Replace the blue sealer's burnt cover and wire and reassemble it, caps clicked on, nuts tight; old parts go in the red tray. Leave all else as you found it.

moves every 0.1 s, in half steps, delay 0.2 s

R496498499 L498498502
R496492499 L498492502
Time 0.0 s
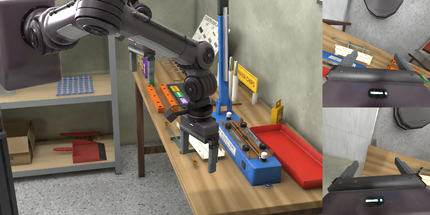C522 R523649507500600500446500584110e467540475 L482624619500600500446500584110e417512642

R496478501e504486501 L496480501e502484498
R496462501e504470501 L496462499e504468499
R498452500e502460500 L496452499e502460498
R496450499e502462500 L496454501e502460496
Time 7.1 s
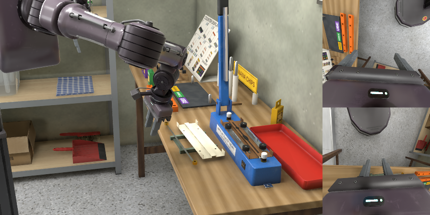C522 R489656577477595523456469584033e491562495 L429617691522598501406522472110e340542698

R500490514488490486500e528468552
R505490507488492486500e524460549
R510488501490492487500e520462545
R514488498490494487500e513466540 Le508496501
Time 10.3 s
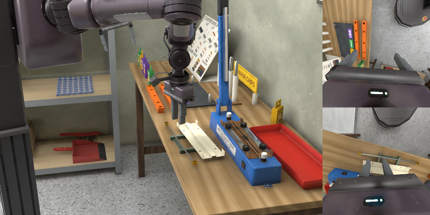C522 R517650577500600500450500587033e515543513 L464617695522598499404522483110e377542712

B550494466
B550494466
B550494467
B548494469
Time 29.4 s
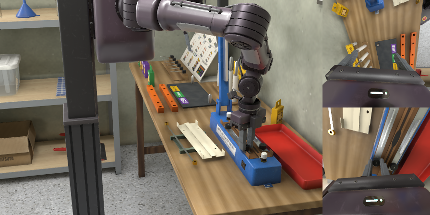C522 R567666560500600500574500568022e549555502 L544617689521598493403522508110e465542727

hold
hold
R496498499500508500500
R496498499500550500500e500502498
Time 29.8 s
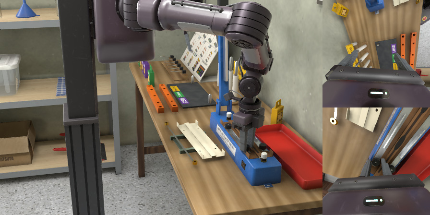C522 R567667560500600500571500571027e549555502 L544617689521598493403521508110e464542727

R496500499500594500500
R498500498500612500500
R500498498500614500500
R498498500500614500500
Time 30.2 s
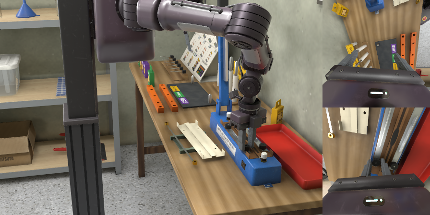C522 R567666560500600500595500530027e548557501 L544617689521598493403522508110e464542727

R498500500500616500500e497512496
R498500498500616498500
R500498500500614498500
R498500498500614500500
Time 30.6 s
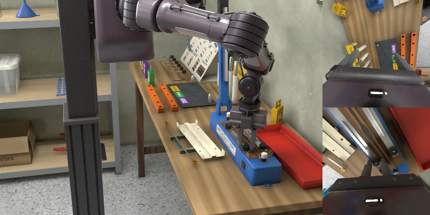C522 R567666560500600500584500445027e546561499 L544617689521598493403522508110e464542727

R498500498500616500500
R498500500500616500500
R498498500500614500500e498510500
R498498498500614500500
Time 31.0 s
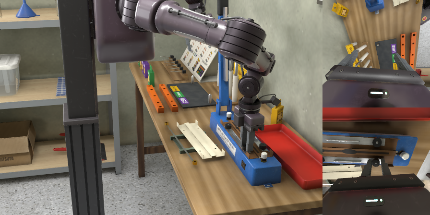C522 R567667560500600500511500401027e545565498 L544617689521598493403522508110e464542727

R498498498500614500500
R498500500500614500500
R498500500500616500500
R498500498500616500500e498510502
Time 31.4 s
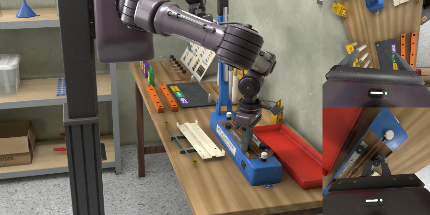C522 R567666560500600500430500428027e543568497 L544617689521598493403522508110e464542727

R498498500500616500500
R498498500500614500500
R498500498500606500473
R498500498500566500500
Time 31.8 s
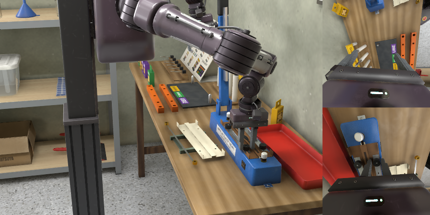C522 R567666560500600500400500509027e542571496 L544617689521598493403522508110e464542727

R498500498500522500500
R498498500500504500500
R498498500
hold
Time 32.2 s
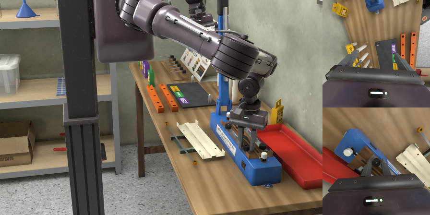C522 R567667560500600500412499547022e541572496 L544617689521598493403522508110e464542727

hold
hold
R500498500500450500500e507490505
R500498500500402500500
R500498500500386500500
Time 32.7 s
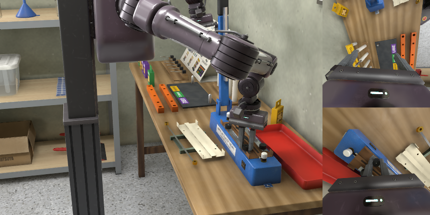C522 R567667560500600500406500533020e542571496 L544617689521598493403522508110e464542727

R500498500500384500500
R500498500500386500500e509486505
R500498500500386500500
R500498500500384500500
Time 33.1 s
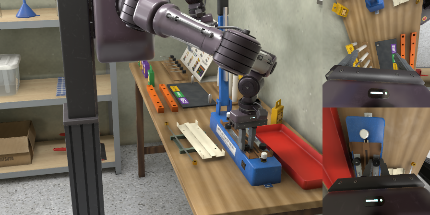C522 R567667560500600500414500449020e543568497 L544617689521598493403521508110e465542727

R498498500500384500500e509482505
R498498500500386500500
R498498498502386500500
R498498498502384500500
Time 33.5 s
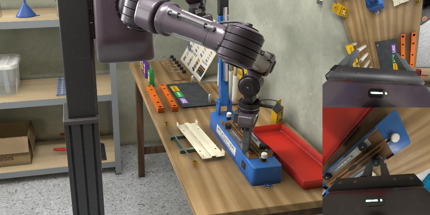C522 R567667560500600499485499401020e545565498 L544617689521598493403522508110e465542727

R498498498500384500500e509482507
R498498498500386500500
R498498498500386500500
R498498500500384500500e511480511
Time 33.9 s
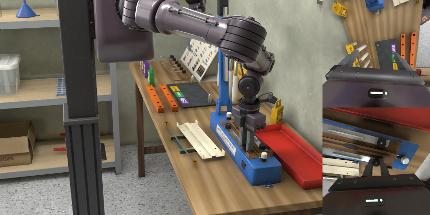C522 R567666560500600500567500426020e546562499 L544617689521598493403522508110e464542727

R498496500500384500500
R498496498500386500500
R498496498500386500500
R498496498500384500500
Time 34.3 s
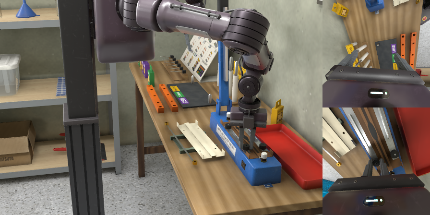C522 R567666560500600500600500504020e548558500 L544617689521598493403522508110e464542727

R498496498500392500500e509478511
R500496500500434500500
R500498500500478500500
hold
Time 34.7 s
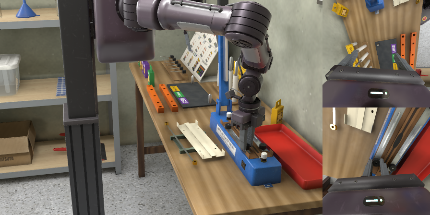C522 R567665560500600500572500570020e549554502 L544617689521598493403522508110e464542727

R498498498
R498496498500502500500
R498484498500506500500
R496472498500516500500
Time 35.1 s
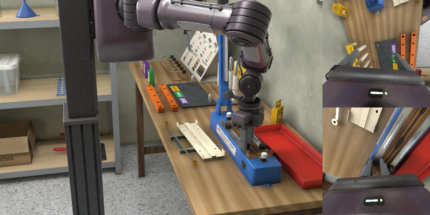C522 R567665560500600500571500571020e549554502 L544617689521598493403522508110e464542727

R485472490500542500500
R468482482500568500500
R455490474500590500500
R448496469500602500500
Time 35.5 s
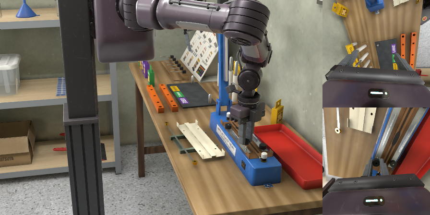C522 R564660558500600500589500545020e545553497 L544617689521598493403521508110e464542727

R446500469500604500500e468508464
R444502467500606500500e466506467
R448508469500606500500
R449516471500606500500
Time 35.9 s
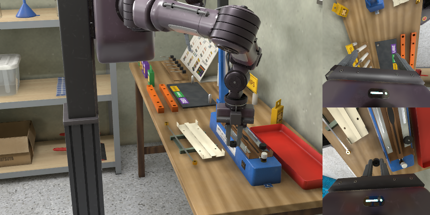C522 R552660552500600500595500468020e537555488 L544617689521598493403522508110e464542727

R461532477500606500500
R474548485500606500500
R485558492500606500500e505526509
R494558497500604500500e512526516
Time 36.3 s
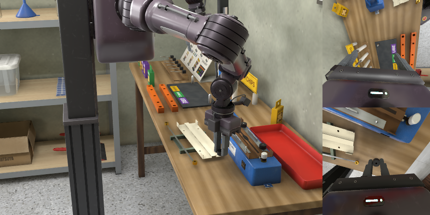C522 R544667547500600500542500409020e532560484 L544617689521598493403522508110e465542727

R498554498500594500500
R498550500500580498500
R498540500500546498500
R498528500500514500500
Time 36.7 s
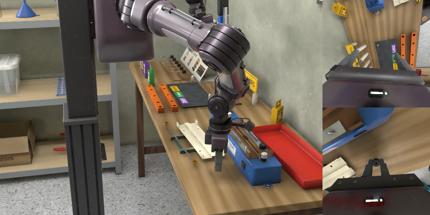C522 R543680546500600499471499404020e533566486 L544617689521598493403521508110e465542727

R498514498500502500500
R498502500500500500513
hold
hold
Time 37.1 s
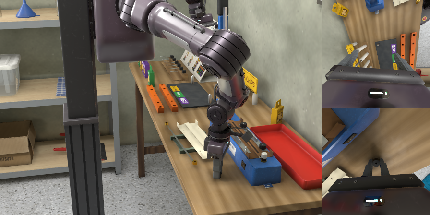C522 R543683546500600499465499406020e534568487 L544617689521598493403522508110e465542727

hold
hold
hold
R500480500500506498500
R500460500500520498500
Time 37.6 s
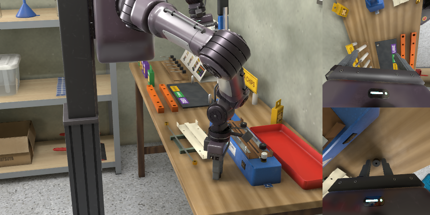C522 R543683546500600499465499406033e534568487 L544617689521598493403522508110e465542727

R498442500502554500500
R498432500502584500500e484476484
R502428500500598500500
R510430503500602500500
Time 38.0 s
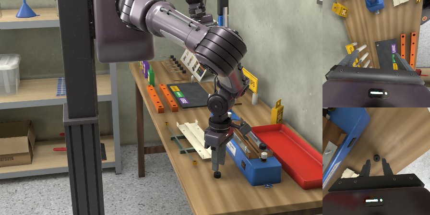C522 R543672546500600500433500426033e530564483 L544617689521598493403522508110e465542727

R527444512500602500500
R546458520500600500500
R559476526500600500500e540496531
R565492527500602500500
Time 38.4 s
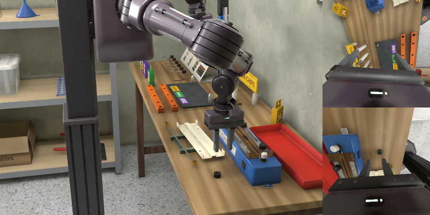C522 R551658550501600500400501504033e531561483 L544617689521598493403522508110e465542727

R565498529500602500500
R563498528500602500500
R563496528500602500500
R565496527500600500500e537508545
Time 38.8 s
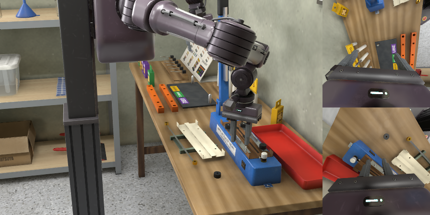C522 R564658555500600499425501566033e540563491 L544617689521598493403521508110e465542727

R563498528500598500500e535508545
R559502526500592498500e529512542
R540512517500568498500
R521520509500538500500
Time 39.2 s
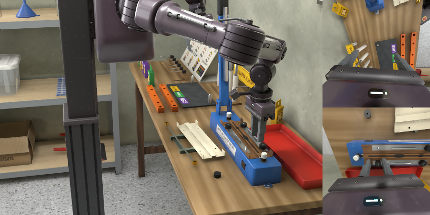C522 R578658562500600499490501599033e547565500 L544617689521598493403521508110e464542727

R506514501500516500500
R500504498
hold
hold
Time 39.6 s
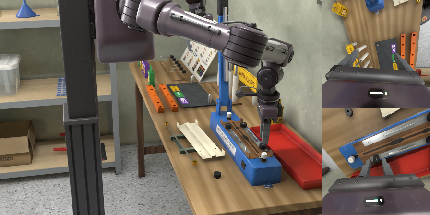C522 R581661563499600499508501600033e548567503 L544617689521598493403522508110e464542727

R496510499502498498500
R496520499
R496524498
R498522498
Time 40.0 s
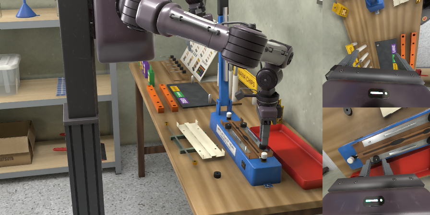C522 R581663563500600500507500600033e547568503 L544617689521598493403522508110e464542727

R498512500
hold
hold
R498498498500500500467
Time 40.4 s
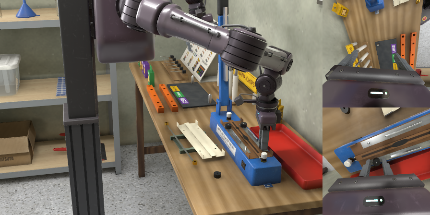C522 R581666563500600500507500600033e547570503 L544617689521598493403522508110e464542727

hold
hold
hold
hold
hold
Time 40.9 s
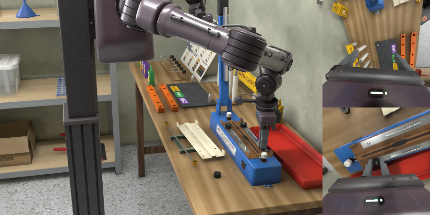C522 R581666563500600500507500600021e547570503 L544617689521598493403522508110e464542727

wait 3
R498500498502450498500
R498500498502400500500e507484505
R498500498500384500500
R498500498500382500500
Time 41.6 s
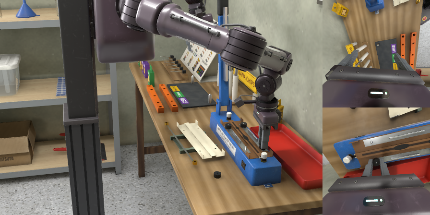C522 R581666563500600501460499592021e548568503 L544617689521598493403522508110e464542727

R498500498500382500500e511482511
R498500500500384500500
R498500500500382500500
R498500500500382500500e511476511
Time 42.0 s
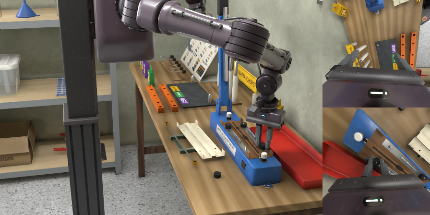C522 R581666563500600500407500537021e549564504 L544617689521598493403522508110e464542727

R498500498500382500500
R498500498500384500500
R498500498500384500500
R498500498500382500500e510476515
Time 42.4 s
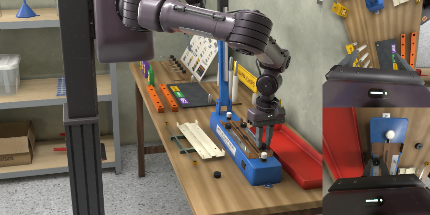C522 R581666563499600500420499441021e551559506 L544617689521598493403522508110e464542727

R496500498500382500500
R496500498500382500500
R496500498500384500500
R496500498500384500500e507492511
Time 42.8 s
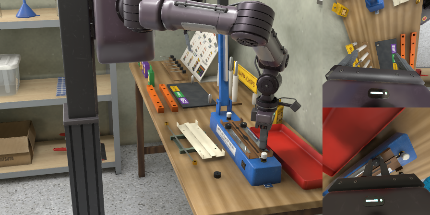C522 R581666563499600499497499400021e553554509 L544617689521598493403522508110e464542727

R498500498500382500500e500506502 Le508498499
R498500498500382500500
R498500498500384500500e502502502 Le504496501
R498500498500384500500e498508498 Le506496499
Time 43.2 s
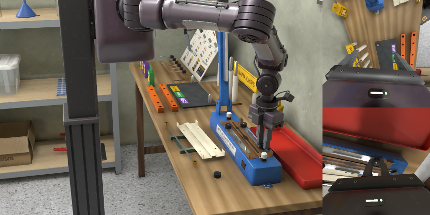C522 R581666563500600499568499427021e553553510 L544617689521598493403521508110e464543727

R498500498500382500500
R498500498500382500500e500504500 Le506494499
R498500498500384500500
R498500498500392500510
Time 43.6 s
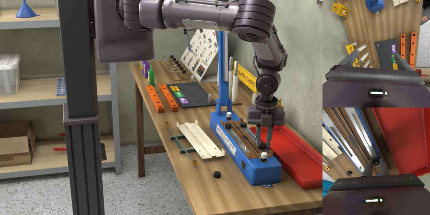C522 R581666563501600499598499519021e553553509 L544617689521598493403522508110e464542727

R498500498500432500506
R498500498500476500500
hold
hold
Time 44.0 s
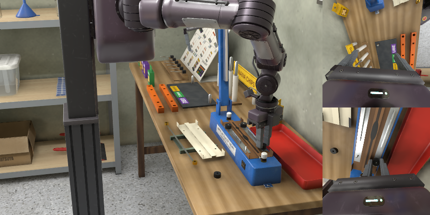C522 R581666563501600500582499557023e553551510 L544617689521598493403522508110e464542727

hold
R498498500500510500500
R498498500500550500500
R498500498500594500500
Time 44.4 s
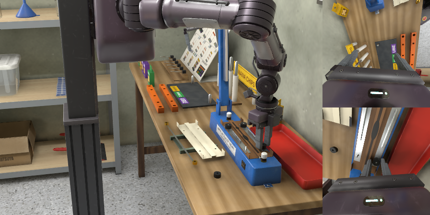C522 R581666563501600500584500555027e553552510 L544617689521598493403522508110e464542727

R498500498500614500500
R500500498500618500500
R498498498500616500500
R498498498500616500500
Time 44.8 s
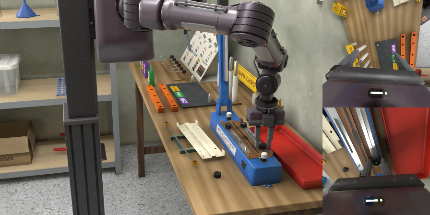C522 R581666563500600499598500478027e552557508 L544617689521598493403522508110e464542727

R498498500500618498500e496520498
R498500500500618498500
R498500500500618500500
R498500498500616500500
